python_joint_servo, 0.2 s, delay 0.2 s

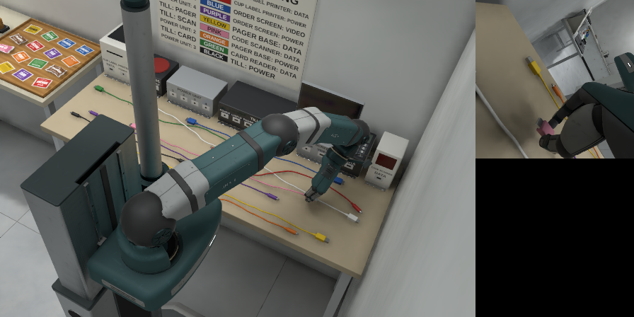R joints -65 73 50 98 151, 282 480 892, -31 1 -95, -5 -100 0, 5, tips 15 32 125, 16 60 126, 7 44 66. Torso joints 711. Base. Camera 454 -456 2039, -28 61 -74, 88 47 6
arm.servo_j([-1.133, 1.278, 0.872, 1.702, 2.644])
arm.gripper.move(0.005)
arm.move_thumb(0.015, 0.032, 0.125)
arm.move_index(0.016, 0.060, 0.126)
arm.move_middle(0.007, 0.044, 0.066)
torso.move(0.711)
base.move(0.000, 0.000, 0.000)

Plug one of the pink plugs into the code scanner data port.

arm.servo_j([-1.107, 1.179, 1.015, 1.579, 2.608])
arm.gripper.move(0.000)
arm.move_thumb(0.015, 0.039, 0.123)
arm.move_index(0.016, 0.054, 0.124)
arm.move_middle(0.007, 0.044, 0.067)
